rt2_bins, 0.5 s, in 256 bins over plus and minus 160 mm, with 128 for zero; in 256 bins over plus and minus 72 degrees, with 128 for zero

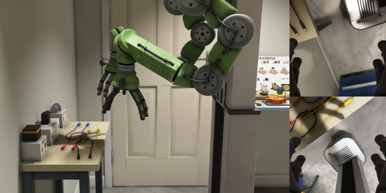R 368 -262 207, 13 3 -99, -57 -81 -10, 122, tips 18 -69 147, 18 69 147, -18 69 147, -18 -69 147. L 304 84 207, 4 -9 -100, -93 35 -7, 126, tips 18 74 147, 18 -74 147, -18 -74 147, -18 74 147. Base. Camera 282 1348 550, -4 -97 -22, -100 4 1

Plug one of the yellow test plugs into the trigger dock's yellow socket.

0 136 123 127 134 129 75 81 128 136 128 128 114 128 128 114 128 128 142 128 123 131 128 128 128 128 0 128 128 128 128 128 128 128 128 128 128 128 128 128 128 128
